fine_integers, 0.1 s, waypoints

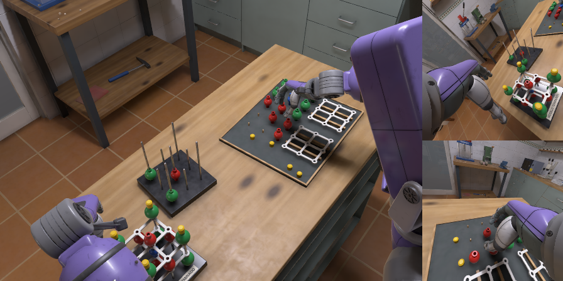R 408 -535 114, 35 15 -93, 55 -83 7, 46, tips 14 16 124, 24 77 125, 6 78 125, -10 40 66. L 645 132 277, 0 0 -100, -62 79 0, 96, tips 15 12 123, 21 -106 124, 4 -106 125, -13 -107 122. Base. Camera 246 419 978, 28 -63 -73, -93 -35 -6
40759,-53481,11420,-29129,-8914,-5909,4596,1445,1642,12426,2407,7710,12492,604,7765,12478,-1027,4030,6581,64484,13167,27681,-10248,29689,-2,9600,1507,1202,12308,2108,-10567,12423,399,-10620,12530,-1252,-10690,12154,0,0,0

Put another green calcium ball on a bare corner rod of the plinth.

38581,-57228,10117,-29185,-8800,-5915,4623,1454,1619,12426,2404,7670,12586,601,7770,12474,-1032,4072,6477,64477,13186,27660,-10248,29691,8,9600,1507,1202,12308,2108,-10567,12423,399,-10620,12530,-1252,-10691,12154,-32,21,-3
